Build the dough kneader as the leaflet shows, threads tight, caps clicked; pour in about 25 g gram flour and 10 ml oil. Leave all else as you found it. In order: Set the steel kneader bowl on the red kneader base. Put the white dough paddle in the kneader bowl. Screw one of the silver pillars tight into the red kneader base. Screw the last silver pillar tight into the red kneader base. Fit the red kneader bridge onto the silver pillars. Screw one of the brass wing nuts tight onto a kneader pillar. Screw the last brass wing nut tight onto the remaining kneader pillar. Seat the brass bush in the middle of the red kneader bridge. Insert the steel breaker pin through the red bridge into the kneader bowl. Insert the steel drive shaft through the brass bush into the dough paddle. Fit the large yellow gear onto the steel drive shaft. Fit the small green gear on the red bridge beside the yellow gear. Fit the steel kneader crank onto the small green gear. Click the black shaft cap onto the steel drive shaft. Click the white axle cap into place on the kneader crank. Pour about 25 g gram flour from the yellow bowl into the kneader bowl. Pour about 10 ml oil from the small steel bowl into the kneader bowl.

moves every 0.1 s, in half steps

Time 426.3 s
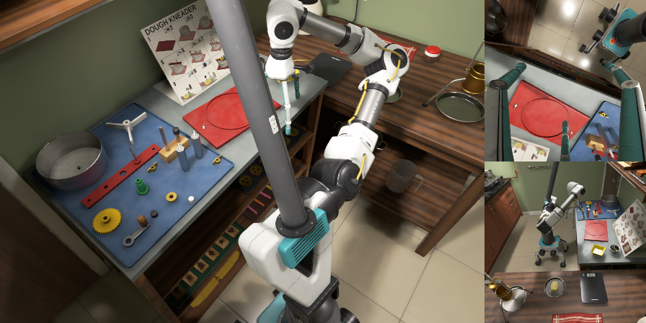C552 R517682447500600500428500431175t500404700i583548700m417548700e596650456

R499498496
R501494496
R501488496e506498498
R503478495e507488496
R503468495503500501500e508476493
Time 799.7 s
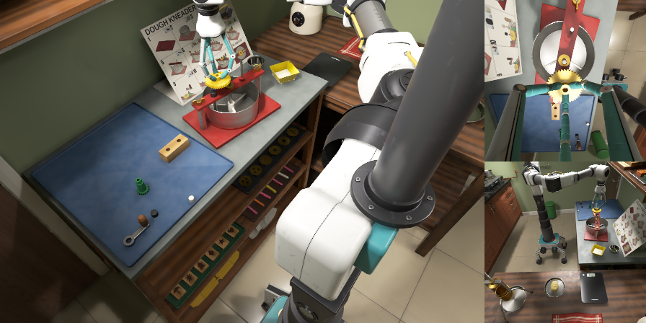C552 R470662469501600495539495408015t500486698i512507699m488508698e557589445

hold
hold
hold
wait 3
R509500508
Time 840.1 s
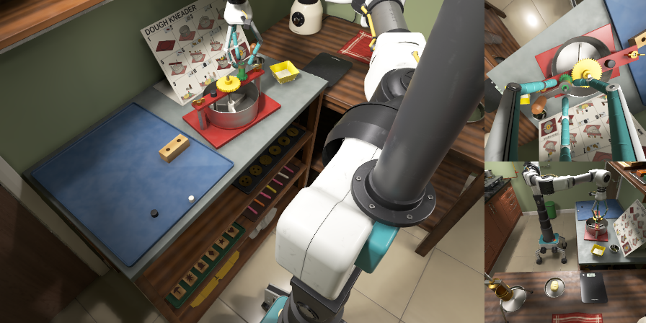C552 R489663489501600501402501519041t500473699i523513699m476514699e569590444

R491434480
R480456458500496500500e492484500
R463486430500494500500e490492501
R449514405500492500500e488498502
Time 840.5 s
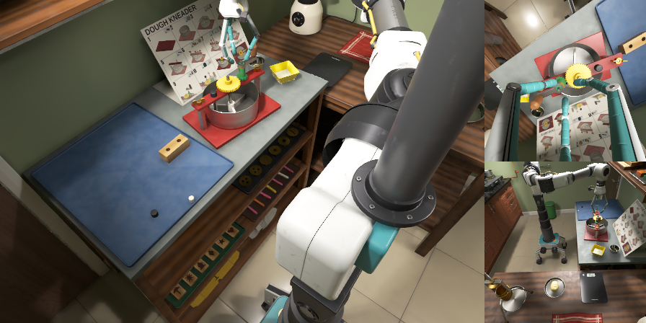C552 R486656484501600501401501517041t500473699i523513699m476514699e569587444

R437530388498492501500e480504502
R432538379498490501500
R431542375498490501500
R431540375500488500500
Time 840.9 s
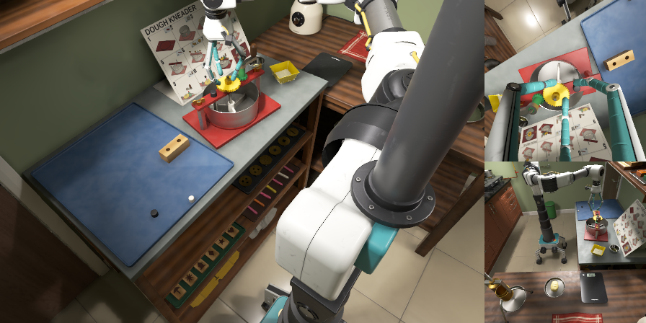C552 R474662463501600500401501511041t500473699i523513699m476514699e564588444

R433540374500490500500e451512503
R433540374498490501500e442508502
R431542373498490501500e439510500
R431542375498490501500e432514498
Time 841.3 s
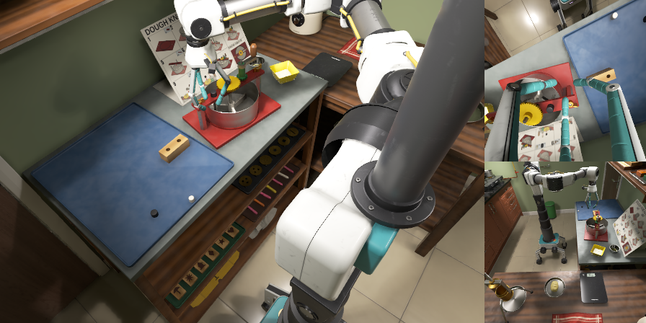C552 R462670442501600500400501505041t500473699i523513699m476514699e555589445

R431542375499488503500e427516496
R434540376499490503500e422514493
R433540374499490503500
R431540375500490500500
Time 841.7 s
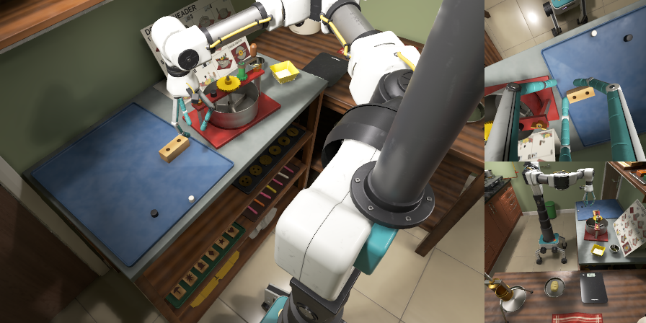C552 R452676425500600500400500500041t500473699i523513699m476514699e541591443

R431542375500488500500
R431542375500488500500
R432540377499490503500e404524467
R433540374499490503500e402520462
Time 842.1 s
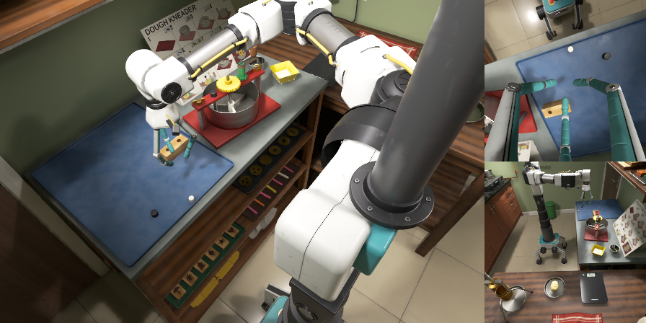C552 R439684402501600500400501493041t500473699i523513699m476514699e523596439

R434540376499490503500
R434542376501490502500
R435542380501490502500
R439544387501490502500
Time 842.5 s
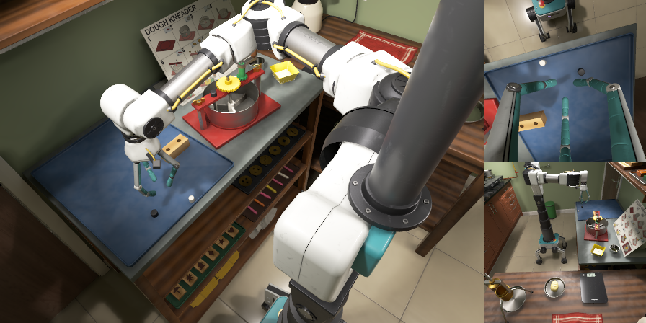C552 R429691384500600500401500488041t500473699i523513699m476514699e506600430

R451546411
R469546443
R487538473499498503500
R497524490
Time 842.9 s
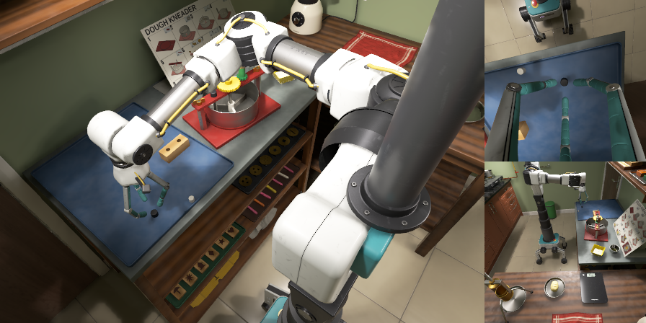C552 R423699372500600500401500484041t500473699i523513699m476514699e497606423

hold
R502502499500500500500
hold
R501498497
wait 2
R499508498t500504500i497499500m503498500
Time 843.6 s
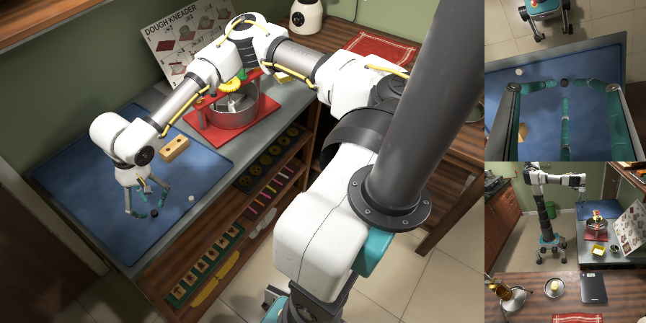C552 R423700372499600500401499484041t500473699i523513699m476514699e497607423

R502520499t500505499i494497499m505497499
R502536499t500502500i499499500m501500500e501516496
R504546501t500502500i497498500m502499500
R502542499t500500501i501501501m500500501
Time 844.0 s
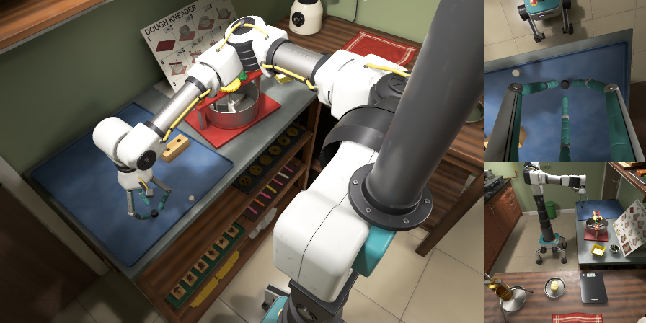C552 R423704373500600500401500484033t500477699i519511699m480512699e497609423

R501536497
Rt500499500
R501508497i501500500
hold
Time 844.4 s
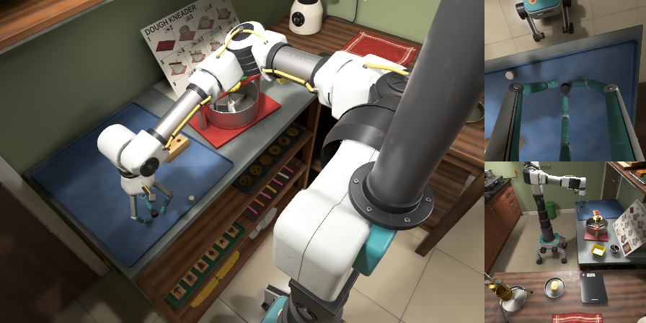C552 R423709373500600500401500484033t500477700i520512700m480512699e497611422

hold
hold
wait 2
Rt500506500i495497500m505497500
Rt500511500i490494500m510494500
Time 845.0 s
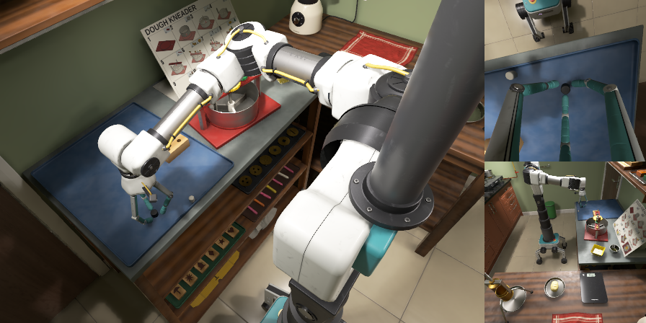C552 R423709373499600500401499484026t500481700i517510700m483510700e497611422

Rt500512500i489494500m510494500
Rt500503499i496497499m504498499
Rt500507497i489494495m511494495
Rt500513494i482489491m518489491
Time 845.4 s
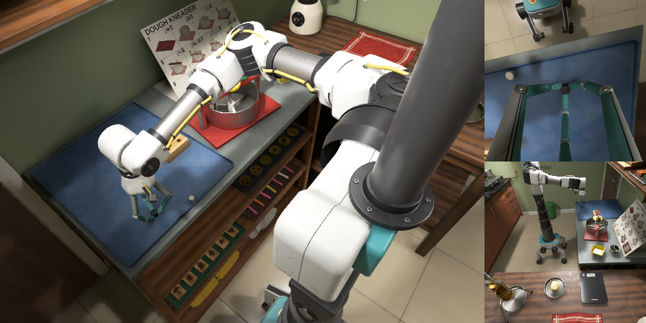C552 R423709373499600500401499484015t500486699i512507699m488507699e497611422

Rt500515494i480489491m520489491
hold
R501490497m519488491
R502476499
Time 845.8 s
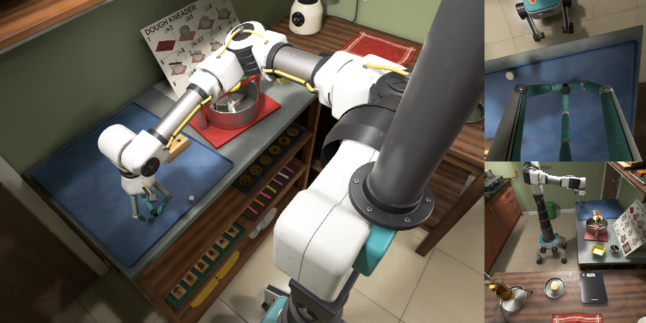C552 R423709373499600500401499484014t500487698i512506699m488507699e497611422

R509458516i480490492
R520446542
R536442575
R548442598e579460557
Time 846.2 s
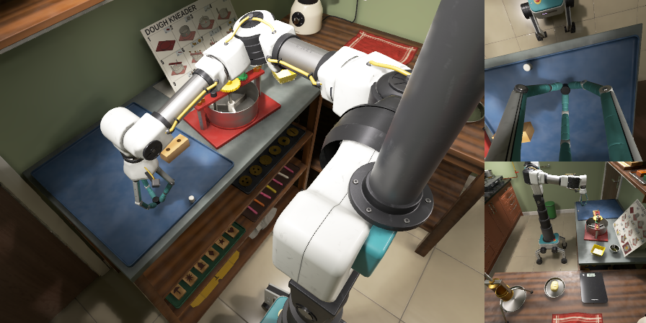C552 R426702379499600500401499484014t500487698i512506699m488507699e502607427

R555446615e593456561
R557446620501500502500e598458557
R559448622e602464552
R559446622e600468544
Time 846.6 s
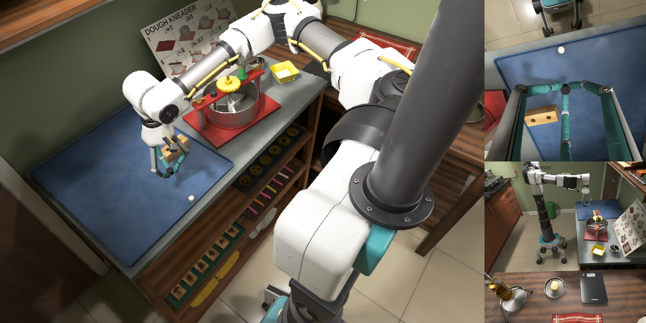C552 R436692401498600500401498484014t500487698i512506699m488507699e518600436

R559448622500500500500e600470538
R559450622e598474532
R559448622500500500500e596476526
R557446622t500513496i480491492e593478521
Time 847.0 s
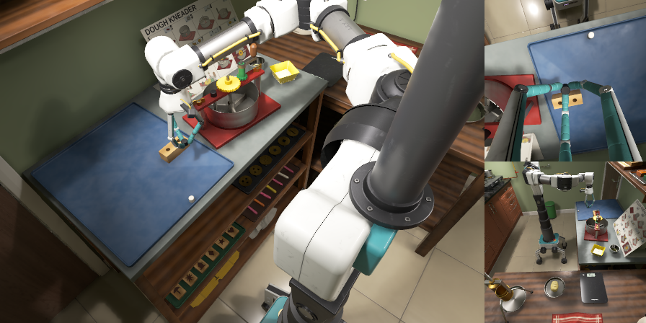C552 R445685419498600499401497484014t500487698i512506699m488507699e534595442

R559446620501500502500e585478515
R559448622e581480512
R559448622e576482508
R559448622e564486505
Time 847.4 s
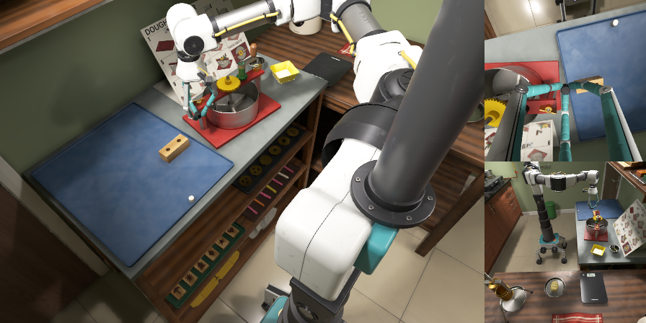C552 R456676443496600499401496484014t500487698i511507699m487507699e548592445

R559448622e559486502
R557448622e552486500
R559446622501500502500e546488500
R559446622e535488499
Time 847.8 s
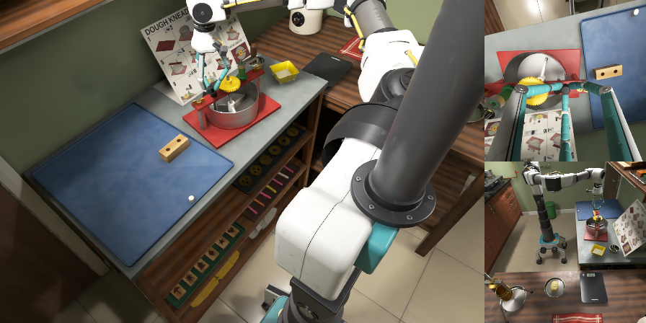C552 R466667464496600499401496484014t500487698i511507699m487507699e558589445

R555450615
R551458603
R537472578
R526496550
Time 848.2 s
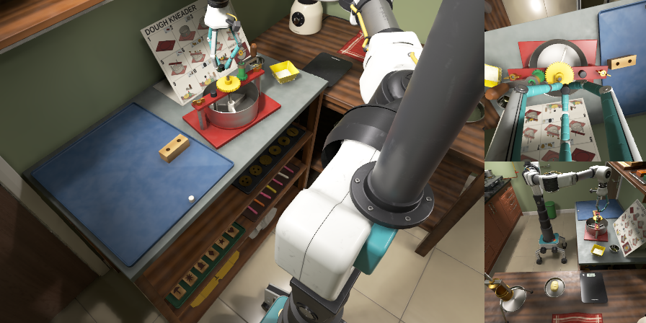C552 R473661481495600498401495484014t500487698i511507699m487507699e562588445

R514512523m521489491
R506516506
R500510500
hold
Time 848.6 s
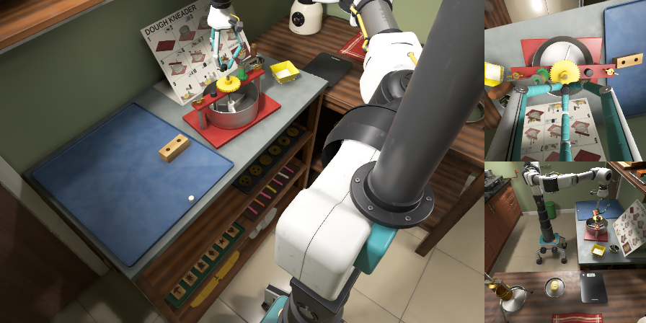C552 R475664483496600499401495484014t500487698i511507699m488507699e562589445

R499502496
hold
R501500496
hold
hold
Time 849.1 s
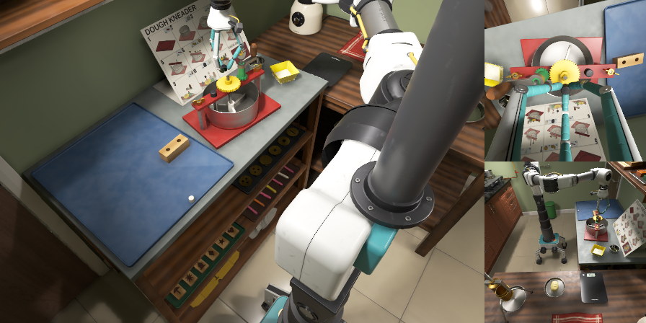C552 R475664483496600499401495484014t500487698i511507699m488507699e562589445

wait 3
R505502490
R511508482
R516512476
R517514476
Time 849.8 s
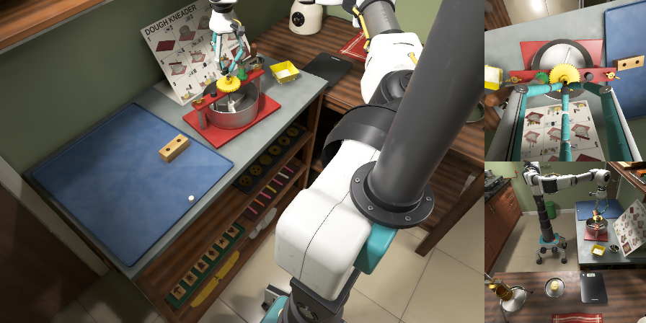C552 R476666481495600499401495484014t500487698i511507699m488507699e564590445

R511512482
R505510490
R500506494
R499504496
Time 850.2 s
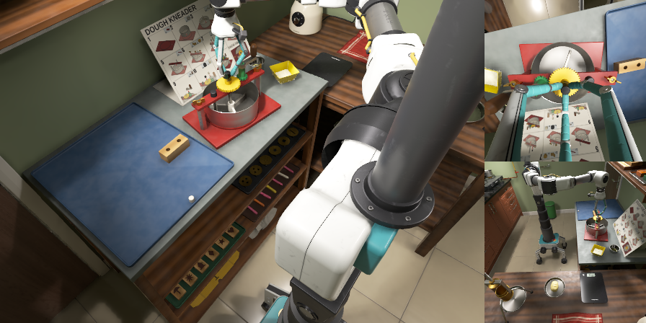C552 R477668479496600499401496484014t500487698i511507699m488507699e566591444

R501504496
R501504496
R501506497
R499506498
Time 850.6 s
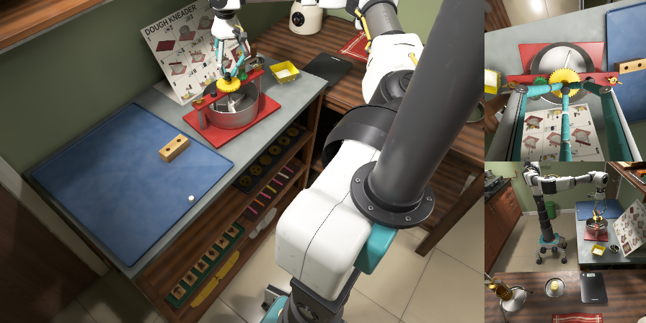C552 R477669479496600499401495484014t500487698i511507699m488507699e566591444

hold
R501500496t499512496i480490491
hold
hold
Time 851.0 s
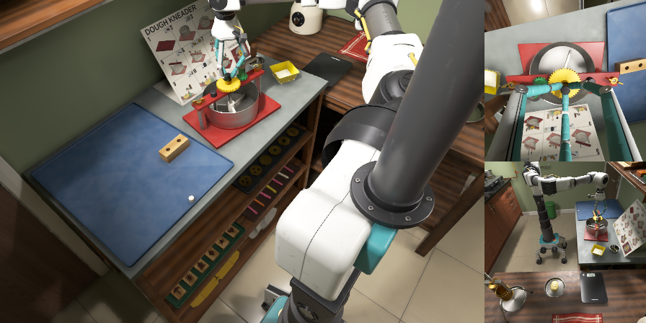C552 R477670479496600499401495484014t500487698i511507699m488507699e566592445

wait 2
R499500496
R499504496499500503500
hold
R501502497
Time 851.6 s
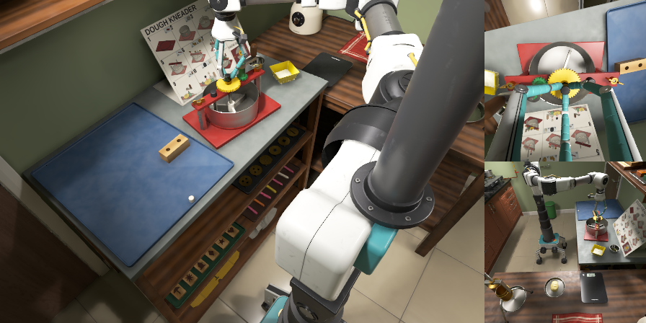C552 R477671479495600499401495484014t500487698i511507699m488507699e566592445

R501500497500500500500
hold
hold
R499498496t500506498i490495496m511494496
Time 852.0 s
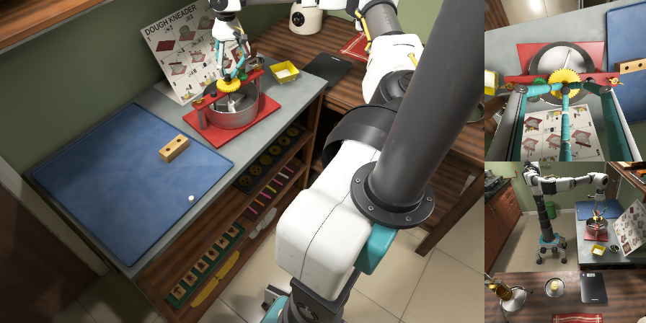C552 R477671479495600498401495484014t500487698i511507699m488507699e566592445

Rt500499500i500500501m500500501
Ri501500500m499500500
Rt500499500i501501500m499501500
Rt500498500i501501499m499501499
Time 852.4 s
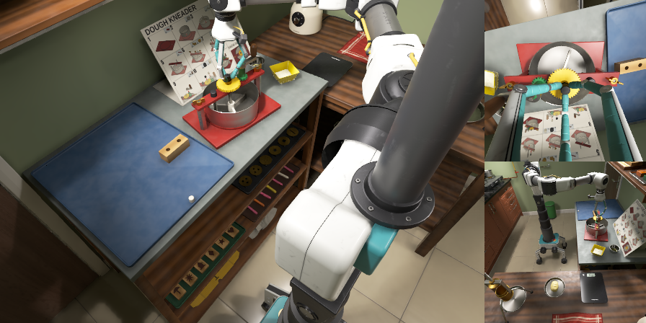C552 R477671479495600498401495484018t500485698i513508699m486508699e566592445

Rt500498500i502501500m498501500
Rt500498500
Ri502501500
R501490497t500498501i502501500m499501500
R501480497t500498501i502501500e498492501
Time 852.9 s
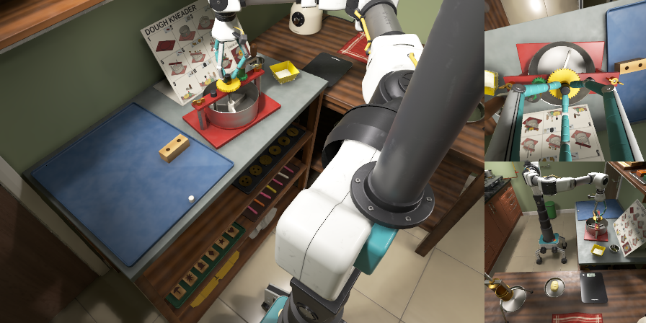C552 R477671479495600498401495484024t500482699i516509699m484509699e566592445

R501472496501500497500e494486500
R499468496502500493500t500499500
R496476495503500491500
R497484497
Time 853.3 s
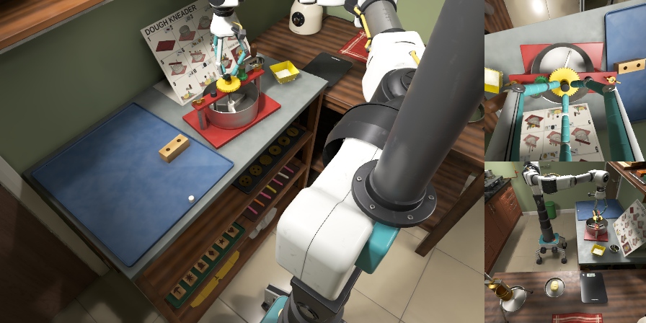C552 R477667479498600499401497484026t500480699i517510699m483510699e564590445

hold
R501494497
hold
hold
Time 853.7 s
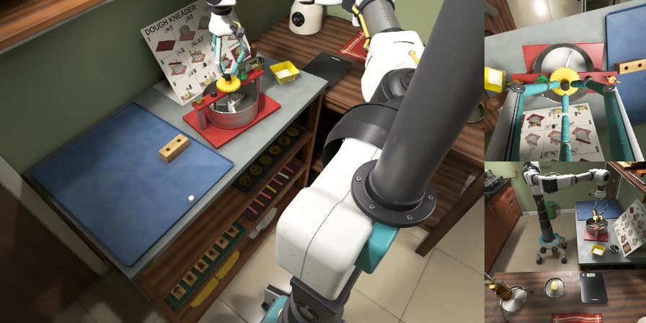C552 R477666479499600500401499484026t500480699i517510699m483510699e563589445

Rt500502500i498499500m502499500
Rt500504500i496498500m504498500
Rt500504500m504498500
Rt500504500i496498500m504498500
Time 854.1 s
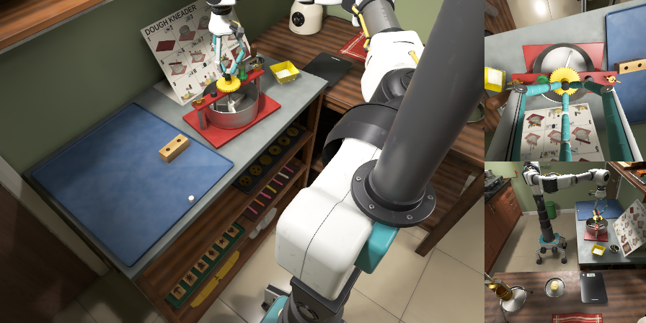C552 R477666479499600500401499484019t500484699i514508699m487508699e563589445

Rt500504500i496498500m504498500
Rt500504500i496498500m504497500
Rt500504500i496498500m504497500
Rt500504500i496498500m504497500
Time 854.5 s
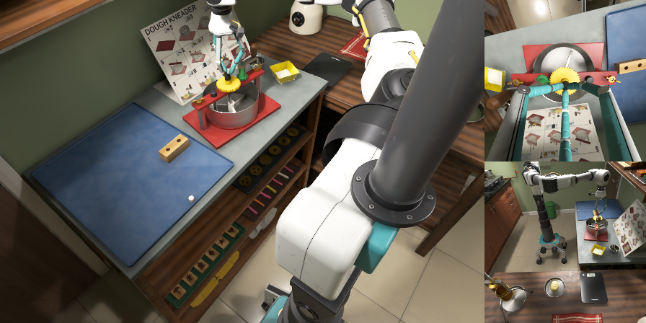C552 R477666479499600500401499484006t500490699i508505699m492504699e563589445

Rt500504500i496498500m504498500
Rt500504500i497497500m504498500
Rt500504500i496497500m504498500
Rt500501500i499499500m501499500
R501498496t500505498i494496497m507496497
R501504496i493496497
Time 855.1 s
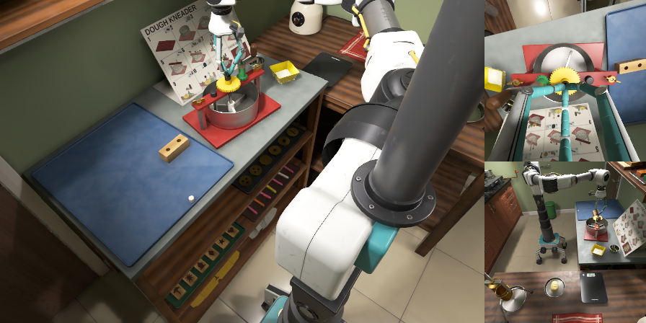C552 R477666479499600500401499484000t500494700i505503700m495503700e563589445

R501510496
R501516497
R499520498
R501526497t500512496i485492494m515492494
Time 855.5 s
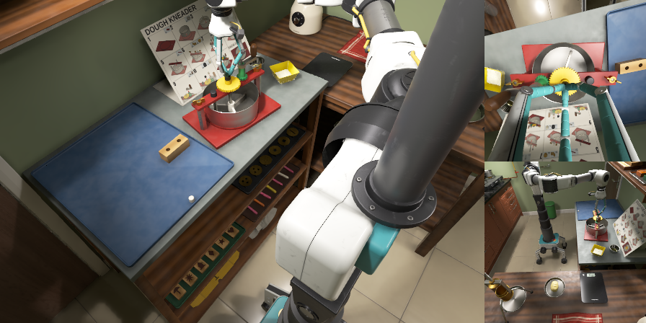C552 R477667479499600500401499484000t500494699i505502699m495502699e563590445

R501530497t500519492i477487488m524487488
R501530497t500521491i474485486m526485486
hold
Ri475486487
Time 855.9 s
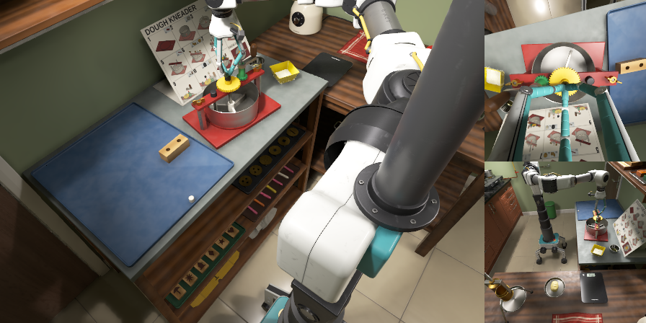C552 R477668479498600501401499484000t500495698i504502698m496502698e563590445

R501528497
hold
hold
R501512497t500517493i478488489m522488489
R501496496t500504498i492496496m508496496
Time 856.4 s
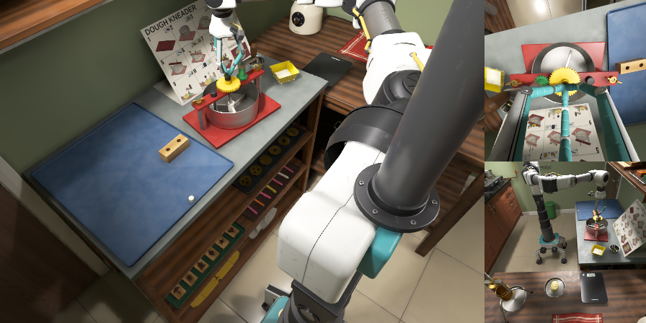C552 R477668479499600500401499484000t500495698i504502698m496502698e563590445

R500470494t500489501i509506500m491505500
R498448486t500484501i514509501m485509501
R492450461500498500500i513508502e506482498
R483474432500496500500t500494501e502488499
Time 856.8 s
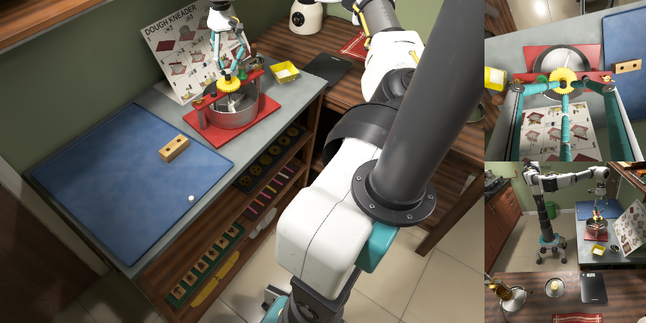C552 R476662477499600500401499484028t500479699i517510699m482510699e563588445

R473510402500494500500e500498500
R465532381500494500500e490504501
R461544370500494500500
R460546366500494500500
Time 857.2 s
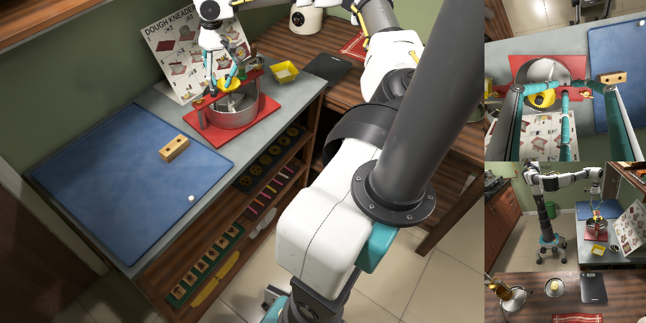C552 R471666461499600500402499481030t500479700i518511700m481511699e562588445

R459546364500492500500
R461548363498492501500
R459548364498492501500
R460548366498494501500e448514500
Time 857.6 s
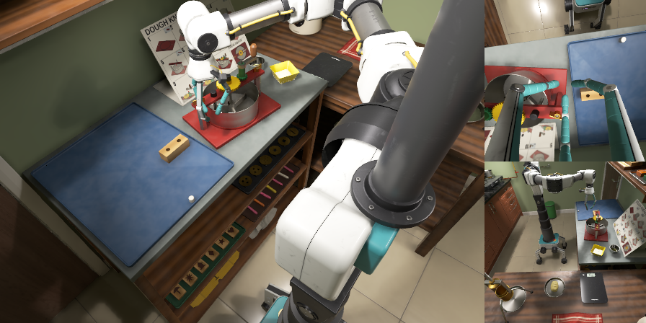C552 R463675436499600500403499476030t500479700i518511700m481511699e556591445

R460548366500494500500
R460548366500494500500
R461548363500492500500
R462548365498492501500
